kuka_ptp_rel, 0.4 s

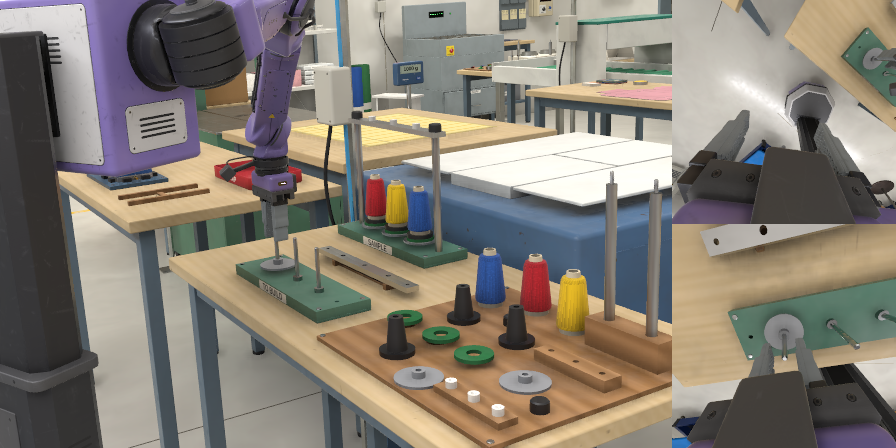R joints 106 -14 30 73 -28 -48 92, 496 24 91, 0 0 -100, -42 -91 0, 33. L joints 170 87 25 131 -34 -124 86, 361 330 363, 0 0 -100, 0 -100 0, 94. Torso joints 839. Base. Camera -784 -1088 534, 77 58 -25, 59 -81 -6

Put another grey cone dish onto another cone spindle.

R: PTP_REL {A1 10.48, A2 7.79, A3 -1.23, A4 18.55, A5 -4.58, A6 7.29, A7 -0.02}
R: GRIP(36.0)
L: PTP_REL {A1 0.08, A2 -0.12, A3 0.07, A4 0.02, A5 0.19, A6 -0.04, A7 0.09}
